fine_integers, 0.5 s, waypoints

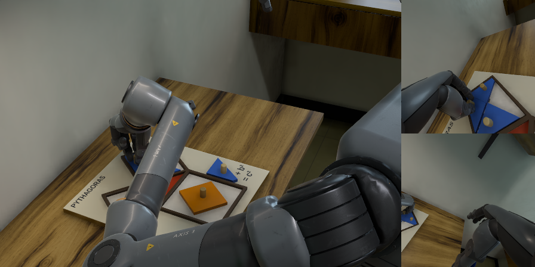R 542 -247 1122, 0 0 -100, 100 0 0, 96, tips 17 -13 122, 29 106 124, 6 107 125, -18 107 121. L 614 12 841, 0 0 -100, -92 38 0, 4, tips 17 -35 124, 24 -57 125, 6 -54 125, -13 -40 66. Camera -128 715 1582, 52 -64 -56, -78 -63 0
54245,-24661,112219,-22223,-22195,2,9600,1682,-1267,12194,2905,10594,12350,560,10698,12462,-1797,10677,12109,61357,1240,84124,-17435,26115,-74,443,1657,-3490,12399,2441,-5721,12476,560,-5444,12505,-1309,-4002,6648

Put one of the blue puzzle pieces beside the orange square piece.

54243,-24629,112239,-22225,-22200,6,9600,1682,-1267,12195,2905,10594,12350,560,10697,12462,-1797,10676,12109,61265,1219,85015,-17439,26115,-69,0,1797,-5177,11998,2335,-4776,12312,560,-5048,12222,-1315,-4007,6078
